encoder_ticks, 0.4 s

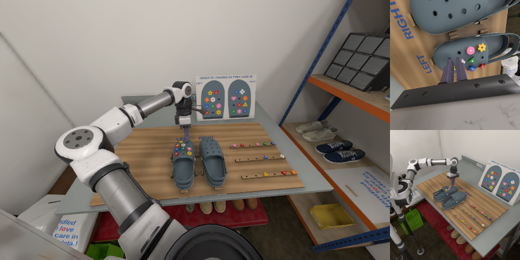R joints -75 102 88 96 66 99 45, 668 203 126, -19 -13 -97, -90 -36 23, 8. Torso joints 651. Base. Camera 249 26 570, 71 23 -66, 31 -95 0
1193,3214,3046,3144,2804,3169,2565,8,651,0,0,2048

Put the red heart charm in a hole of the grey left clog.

1255,3252,3004,3241,2767,3127,2402,31,651,0,0,2048
